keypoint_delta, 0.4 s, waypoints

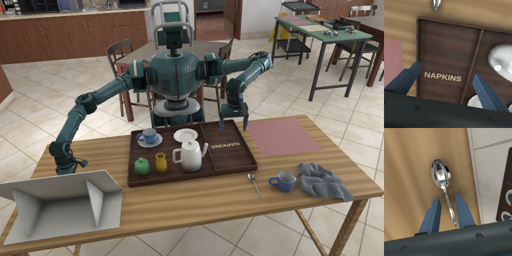R -558 840 819, 1 100 -1, 12 -1 -99, 26. L 163 663 973, 0 100 1, -100 0 -7, 93. Base. Camera 863, -2 56 83, 100 4 0

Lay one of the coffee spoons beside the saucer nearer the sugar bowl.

R500512500 B500500500
